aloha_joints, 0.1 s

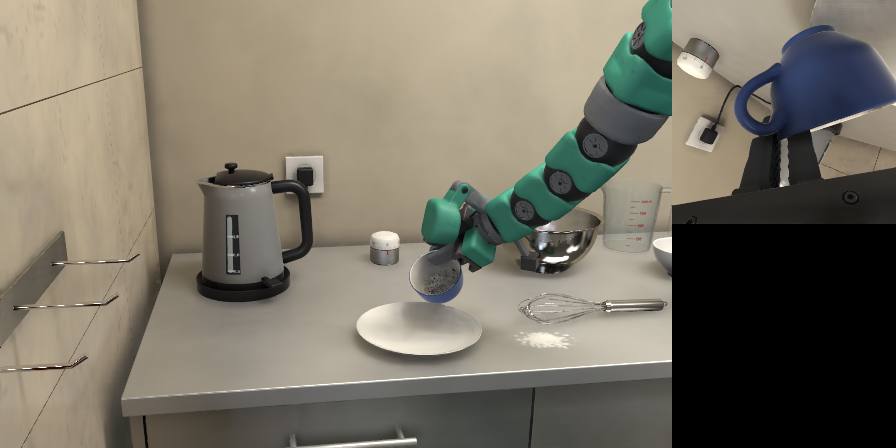R joints 29 16 13 26 -52 -8 -31, 668 -357 117, 81 -14 -57, -25 79 -55, 8. Torso joints 440. Camera 141 581 478, 60 -75 -28, -79 -62 -1
[0.506, 0.279, 0.223, 0.447, -0.906, -0.145, -0.542, 0.07, 0.440]

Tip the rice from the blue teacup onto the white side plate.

[0.515, 0.280, 0.207, 0.448, -0.909, -0.150, -0.565, 0.00, 0.440]
